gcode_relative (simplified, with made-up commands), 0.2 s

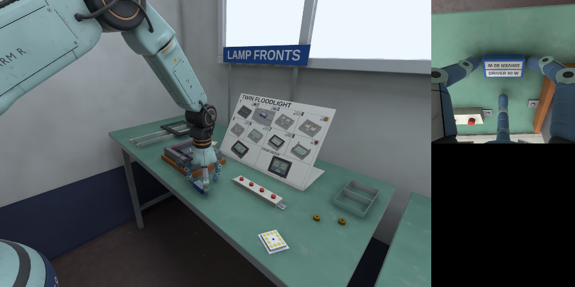R 516 123 20, 1 0 -100, 47 88 0, 80, tips 0 -48 146, 41 24 146, -41 24 146. Base. Camera 185 -389 450, 54 73 -41, 80 -60 -1

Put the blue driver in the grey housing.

G91 G1 X0.0 Y0.0 Z0.0 A0.0 B0.0 C0.0 S65.9
M100 (thumb) 0.0 9.2 0.0
M100 (index) -7.6 -4.7 0.1
M100 (middle) 7.6 -4.7 0.1
